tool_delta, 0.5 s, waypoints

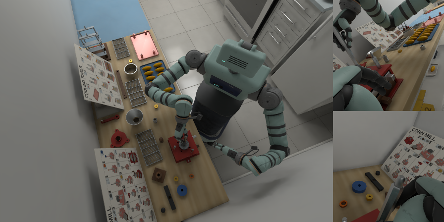R 68 854 194, 35 89 -31, -64 -1 -76, 3, tips 12 27 104, 13 47 105, 5 38 53. L 283 947 176, -11 91 41, 92 25 -31, 64, tips 13 -1 104, 18 -78 105, 4 -77 105. Base. Camera 1047, -3 92 39, 100 3 0

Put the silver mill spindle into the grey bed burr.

R499500502500500500497t501508498i501492497m500499501 L500500500500500500499t500500500i500499500m499501500 B500500500
